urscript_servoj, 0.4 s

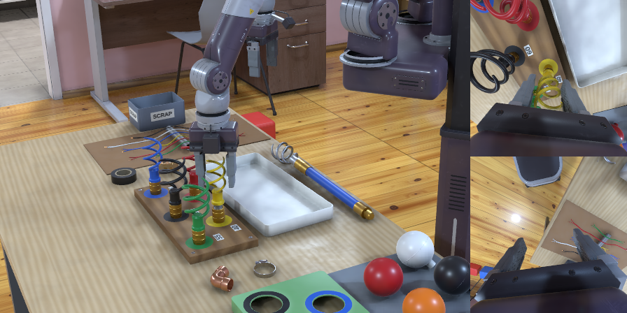R joints -31 24 33 84 0 38 31, 413 27 178, 0 0 -100, 0 100 0, 94. L joints 65 39 29 78 0 34 46, 244 589 114, 0 0 -100, -93 -36 0, 51. Torso joints 768. Camera -513 1854 803, 45 -80 -40, -88 -47 -4
servoj([-0.5459, 0.4191, 0.5832, 1.4713, 0.0003, 0.6688, 0.5453]) # right
rq_move(0) # right
servoj([1.1396, 0.6760, 0.5045, 1.3693, -0.0049, 0.5935, 0.8051]) # left
rq_move(115) # left
set_torso([0.768])

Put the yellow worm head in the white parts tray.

servoj([1.1394, 0.6742, 0.5051, 1.3697, -0.0055, 0.5958, -0.1793]) # left
